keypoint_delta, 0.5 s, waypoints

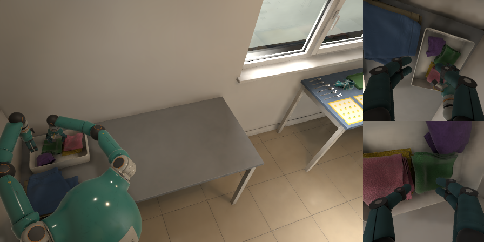R -752 1460 1030, -21 97 7, -96 -20 -22, 50, tips 0 -34 145, 12 33 146, -12 33 147. L -782 1282 859, -1 100 -1, -53 0 85, 48, tips 0 33 146, 12 -32 147, -12 -32 147. Base. Camera 1567, 5 76 65, 100 -7 0

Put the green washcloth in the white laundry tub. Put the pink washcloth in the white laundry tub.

R500467493502499499510505498t500500500i500500500m500500500 L500500500502500496498500504t500500500i500500500m500500500 B500500500
